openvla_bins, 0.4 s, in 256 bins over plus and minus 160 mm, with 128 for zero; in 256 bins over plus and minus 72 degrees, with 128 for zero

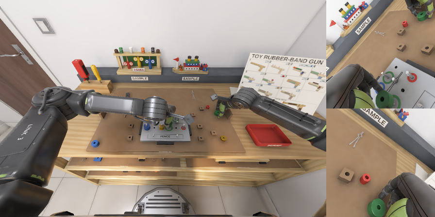R 316 22 624, 1 70 72, 19 -70 68, 26, tips 15 18 124, 15 75 125, 6 43 74, -10 40 66, -22 39 59. L 29 68 525, 1 68 73, -36 68 -64, 15, tips 15 -26 124, 15 -67 125, 7 -45 63, -10 -43 56, -22 -42 51. Base. Head 0 46. Camera 493, 0 -69 -72

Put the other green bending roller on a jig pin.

128 128 128 128 128 128 55 128 131 128 128 124 128 128 128 128 128 128 128 128 128 128 128 128 128 128 128 128 1 128 128 128 128 128 128 128 128 128 128 128 128 128 128 128 128 128 128 128 128
